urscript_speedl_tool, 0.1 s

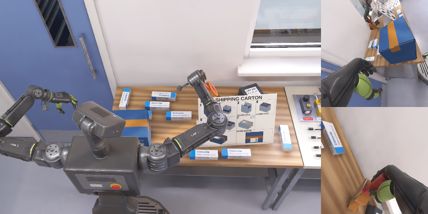R 143 1305 1178, 42 90 13, -24 -2 97, 16, tips 15 31 124, 21 63 126, 3 62 126, -13 60 121, -28 57 110. L -590 1257 993, 0 100 0, -89 0 -45, 50, tips 15 -14 124, 21 -79 125, 4 -79 125, -12 -80 122, -28 -81 109. Base. Camera 2331, -5 79 62, 100 7 0

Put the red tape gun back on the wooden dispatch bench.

speedl(in_tool([0.146, 0.002, 0.045, 0.06, -0.26, 0.01]), a=5) # right
rq_move(251) # right
set_thumb([0.000, 0.000, 0.000]) # right
set_index([0.000, 0.000, 0.000]) # right
set_middle([0.000, 0.000, 0.000]) # right
set_ring([0.000, 0.000, 0.000]) # right
set_little([0.000, 0.000, 0.000]) # right
speedl(in_tool([0.000, 0.000, 0.000, 0.00, 0.00, 0.00]), a=5) # left
rq_move(123) # left
set_thumb([0.000, 0.000, 0.000]) # left
set_index([0.000, 0.000, 0.000]) # left
set_middle([0.000, 0.000, 0.000]) # left
set_ring([0.000, 0.000, 0.000]) # left
set_little([0.000, 0.000, 0.000]) # left
set_base([0.000, 0.000, 0.00])
